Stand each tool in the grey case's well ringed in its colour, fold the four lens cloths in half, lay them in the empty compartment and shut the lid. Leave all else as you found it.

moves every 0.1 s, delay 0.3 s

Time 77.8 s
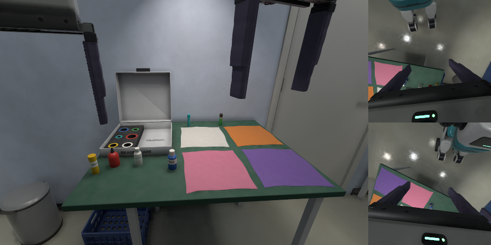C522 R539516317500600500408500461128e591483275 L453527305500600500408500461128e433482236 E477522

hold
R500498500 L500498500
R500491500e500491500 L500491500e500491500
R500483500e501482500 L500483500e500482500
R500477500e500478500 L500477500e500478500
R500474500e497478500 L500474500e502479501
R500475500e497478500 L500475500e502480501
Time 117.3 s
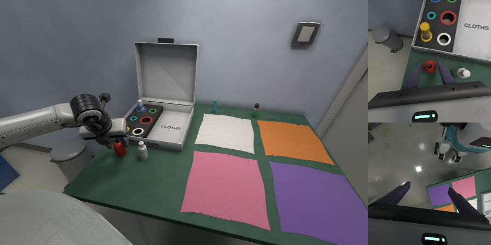C536 R599511239500600500421500562128e588478173 L438615367494589545599500513049e382556291 E538536

L500500500500500500497
hold
L500500500500500500497
hold
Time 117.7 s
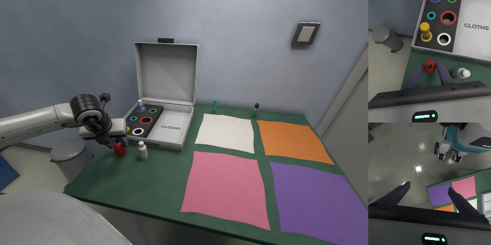C536 R599511239500600500421500562128e588478173 L438615367494589545599500513043e382556291 E538536

L500500500500500500497
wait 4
L500497500
L500493500
L501487500
L501481501
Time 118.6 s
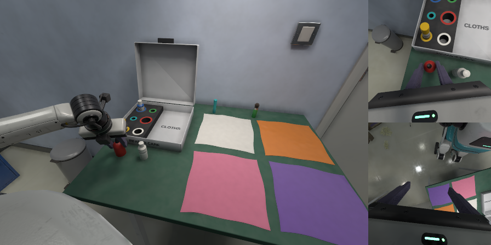C536 R599511239500600500421500562128e588478173 L438615367494589545599500513041e382556291 E538536

L501476501e502501504
L501473502e503502506
L503474505
L504478511
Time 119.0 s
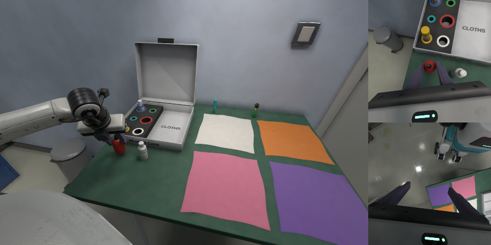C536 R599511239500600500421500562128e588478173 L438610367494589545599500513041e382555292 E538536

L507485520500501500500
L510491528
L513497535500502500500
L515500539
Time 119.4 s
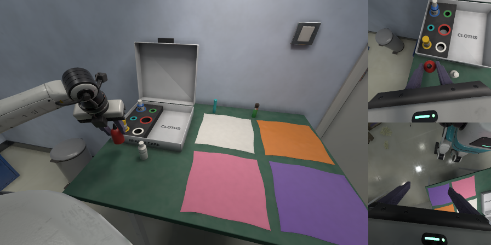C536 R599510239500600500421500562128e587477173 L439599369494589545599500513041e384554296 E538536

L515500541501502500500
L515500542501503500500
L515500542501503500500
L515500541501502500500e526481524
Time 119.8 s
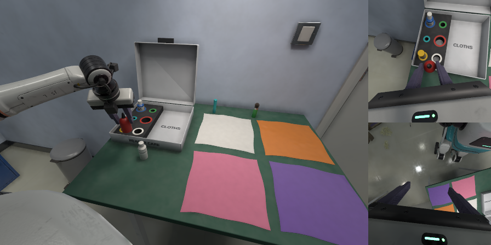C536 R599510239500600500421500562128e587477173 L445597384495589544599500510041e390546307 E538536

L514502537501502500500e526483522
L512503533501502500500e524487518
L508508524e518492512
L505511516501501500500e512497508
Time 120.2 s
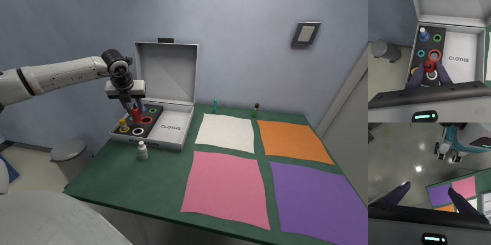C536 R599511239500600500421500562128e588477173 L451597402497589545600500507041e400537318 E538536

L502511509
L500511504
L500508501
L500505500
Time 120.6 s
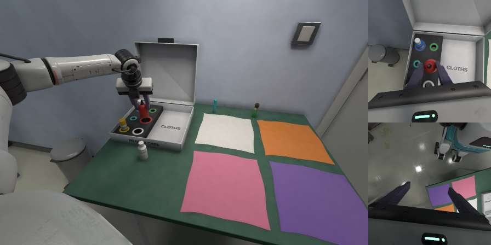C536 R599511239500600500421500562128e587477173 L455600413497589545600500505041e409533325 E538536

L500503500
hold
hold
hold
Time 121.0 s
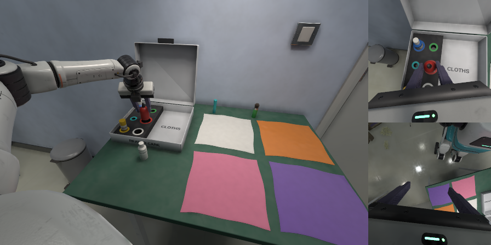C536 R599511239500600500421500562128e588478173 L456604414498589546600500504041e410534325 E538536

hold
L500501501
L500503501
L501505500
L500507500
L500508500
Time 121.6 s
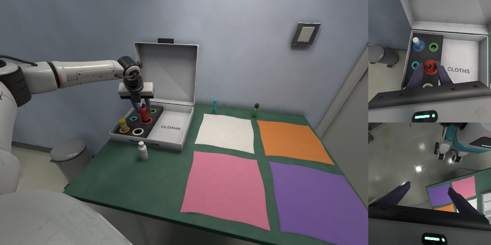C536 R599511239500600500421500562128e588478173 L456605414498589546600500504041e410534325 E538536

L500509500
L500510500
L500510500
L500510500
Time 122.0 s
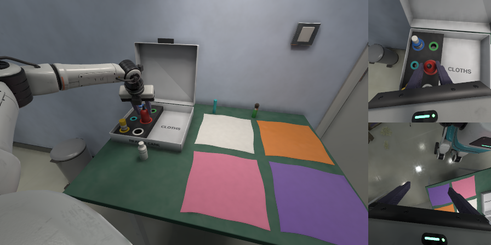C536 R599511239500600500421500562128e588478173 L456608414498589546600500505041e411535326 E538536

L500509500
L500507500
L500505499
L501503500
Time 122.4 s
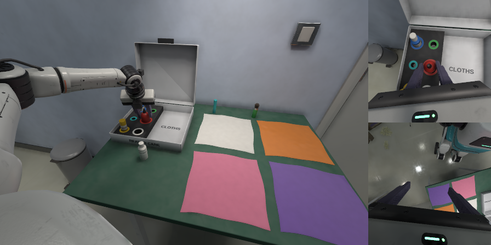C536 R599511239500600500421500562128e588478173 L456612414498589546600500505041e411536326 E538536

hold
L500500500
hold
hold
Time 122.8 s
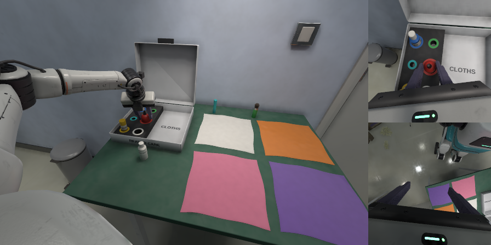C536 R599511239500600500421500562128e588478173 L456614414498589546600500505041e411537327 E538536

L500500500500500500515
hold
hold
hold
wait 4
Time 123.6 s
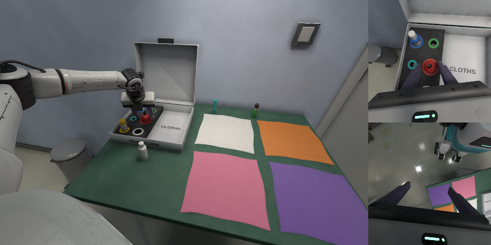C536 R599511239500600500421500562128e588478173 L456614414498589546600500505056e411537327 E538536

L500497499
L500493499
L501487498
L500482497
L500478496
L500476494
